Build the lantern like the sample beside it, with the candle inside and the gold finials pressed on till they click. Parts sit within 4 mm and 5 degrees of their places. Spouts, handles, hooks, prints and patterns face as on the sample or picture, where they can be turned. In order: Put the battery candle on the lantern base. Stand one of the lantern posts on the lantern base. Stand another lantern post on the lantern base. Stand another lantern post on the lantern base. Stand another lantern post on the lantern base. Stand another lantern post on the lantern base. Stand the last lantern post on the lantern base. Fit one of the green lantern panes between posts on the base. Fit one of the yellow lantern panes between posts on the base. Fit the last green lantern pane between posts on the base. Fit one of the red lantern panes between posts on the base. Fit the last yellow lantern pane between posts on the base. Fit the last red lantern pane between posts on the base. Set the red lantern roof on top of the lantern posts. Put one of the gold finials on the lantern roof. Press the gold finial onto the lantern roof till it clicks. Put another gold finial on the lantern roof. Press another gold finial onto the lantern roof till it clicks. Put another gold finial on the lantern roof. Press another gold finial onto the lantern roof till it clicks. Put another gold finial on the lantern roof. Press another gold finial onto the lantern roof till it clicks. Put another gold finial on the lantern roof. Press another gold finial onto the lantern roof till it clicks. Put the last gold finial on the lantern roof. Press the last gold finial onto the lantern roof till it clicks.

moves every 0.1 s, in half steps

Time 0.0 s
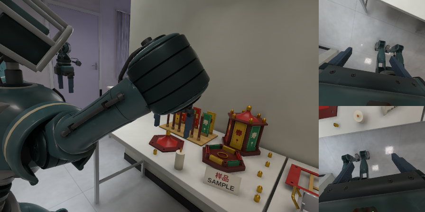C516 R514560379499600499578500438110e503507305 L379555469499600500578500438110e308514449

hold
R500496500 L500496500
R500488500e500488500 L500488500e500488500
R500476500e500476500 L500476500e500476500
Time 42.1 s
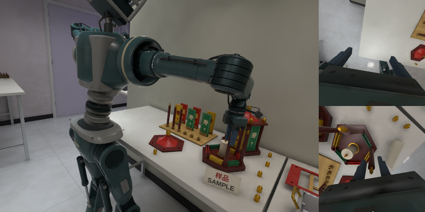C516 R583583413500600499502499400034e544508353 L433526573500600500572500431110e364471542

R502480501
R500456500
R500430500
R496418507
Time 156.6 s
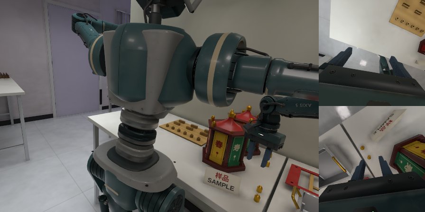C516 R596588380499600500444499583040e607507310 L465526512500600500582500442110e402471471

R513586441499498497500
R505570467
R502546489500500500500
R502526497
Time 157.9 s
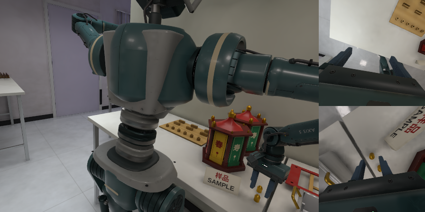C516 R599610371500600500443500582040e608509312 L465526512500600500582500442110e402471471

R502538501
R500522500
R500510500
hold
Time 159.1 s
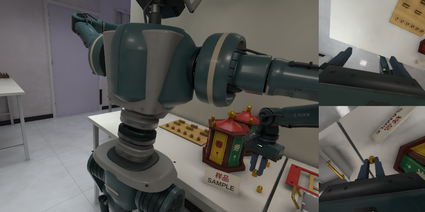C516 R597592382501600500444501583017e609509313 L465526512500600500582500442110e402471471

R482380565499504502500
R480382566500504500500
R477382566500504500500e533478561 Le500502500
R473384569
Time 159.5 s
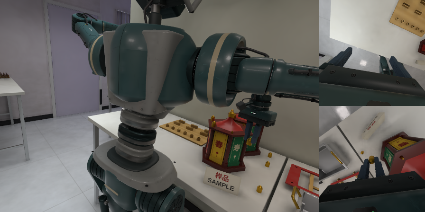C516 R592568395501600500447500585017e614507322 L465526512500600500582500442110e402471471

R467400581499504502500
R461428590
R468480575
R480520551502502501500
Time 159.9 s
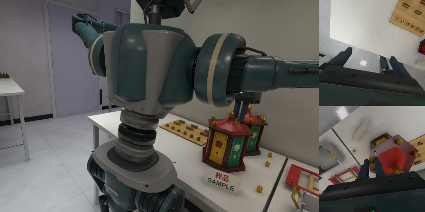C516 R585557412500600499448501585017e620500344 L465526512500600500582500442110e402471471

R490534525
R497524508
hold
R500504500
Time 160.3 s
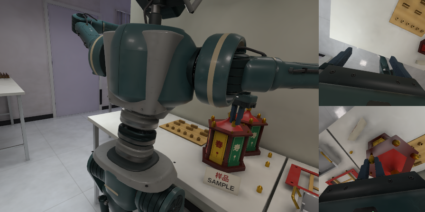C516 R584561414500600500449500586017e621502348 L465526512500600500582500442110e402471471

hold
hold
hold
R500512500
R500526500498500499500
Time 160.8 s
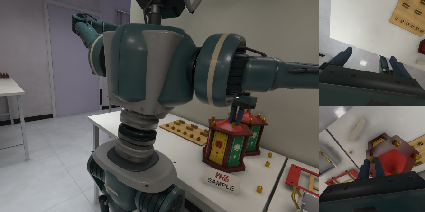C516 R584563414499600500449500586017e621502348 L465526512500600500582500442110e402471471

R501532498
R500528500e501502503
R500524500
R500518500
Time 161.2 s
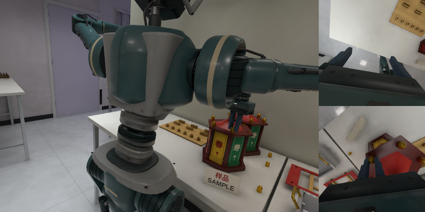C516 R584568413500600499449501586017e621503349 L465526512500600500582500442110e402472470

hold
hold
hold
R500504500500500500510
R500502500500500500509
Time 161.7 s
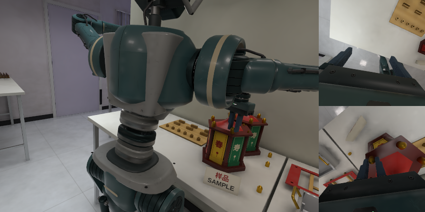C516 R584569413500600499449501586025e621504349 L465526512500600500582500442110e402472470

hold
R500496500
R499488497
R499478497503500499490
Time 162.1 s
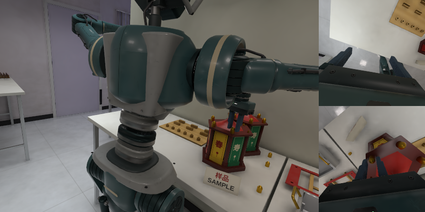C516 R584567413500600499449501586022e621503349 L465526512500600500582500442110e402472470

R500472500
R500474500500500500483
R500482500
R500490500
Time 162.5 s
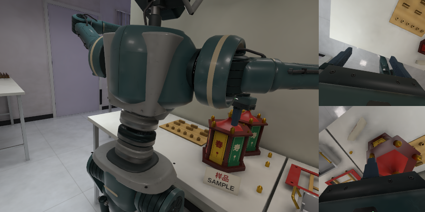C516 R584563413500600500448500586000e621502348 L465526512500600500582500442110e402472470

R500500500
R500506500
R500514500
R500520500
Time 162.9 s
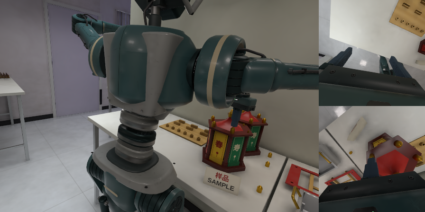C516 R584564413500600500448500586000e621502348 L465526512500600500582500442110e402472470

R501524498
R501526498
R502534497
R502538497
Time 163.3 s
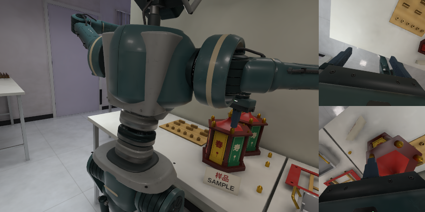C516 R584565414501600502448499586000e621503348 L465526512500600500582500442110e402471470

hold
R502538494
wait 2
R502520494
R503498492496500502540
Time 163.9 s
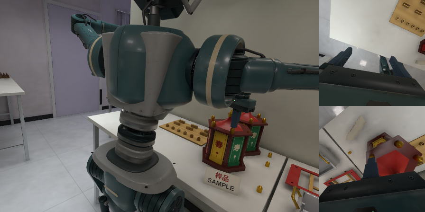C516 R584565413501600501448499586000e621503347 L465526512500600500582500442110e402472470

R511470483
R521448469500502500500
R539474442500506500500
R556524424500510500500
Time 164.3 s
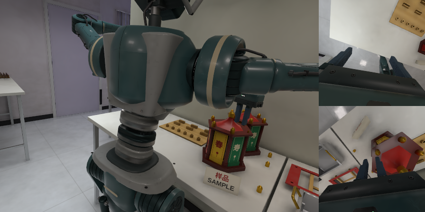C516 R589559407500600500450500587027e619503337 L465526512500600500582500442110e402472470

R560570425500512500500
R555594433500514500500
R546606442498514499500
R540608448498512499500
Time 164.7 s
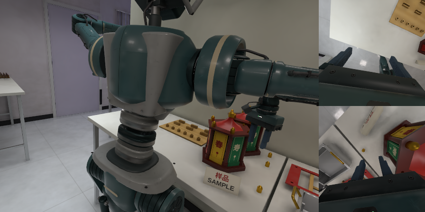C516 R601576392500600500459500591040e613508319 L465526512500600500582500442110e402472470

R535610451500512500500
R532604456500512500500
R520588470
R512566486501502498500
